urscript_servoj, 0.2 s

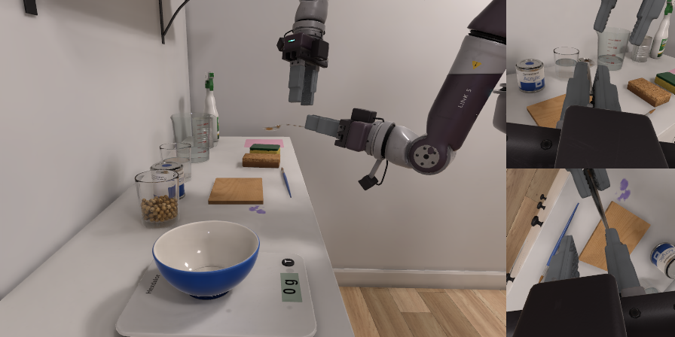R joints 7 23 27 73 18 54 -151, 532 -192 222, 9 24 -97, 71 67 23, 30. L joints -36 29 80 53 -1 -79 -6, 510 -139 178, 79 -59 13, -58 -80 -11, 8. Torso joints 718. Camera 606 557 285, 4 -96 -28, -100 -4 0
servoj([0.1208, 0.4074, 0.4783, 1.2734, 0.3078, 0.9360, -2.6366]) # right
rq_move(174) # right
servoj([-0.6222, 0.5070, 1.3910, 0.9256, -0.0204, -1.3836, -0.1031]) # left
rq_move(232) # left
set_torso([0.718])

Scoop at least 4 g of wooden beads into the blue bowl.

servoj([0.1276, 0.3663, 0.4617, 1.3123, 0.2669, 0.9312, -2.2745]) # right
rq_move(67) # right
servoj([-0.5637, 0.3275, 1.3374, 1.0736, 0.0133, -1.1064, -0.0932]) # left
rq_move(255) # left
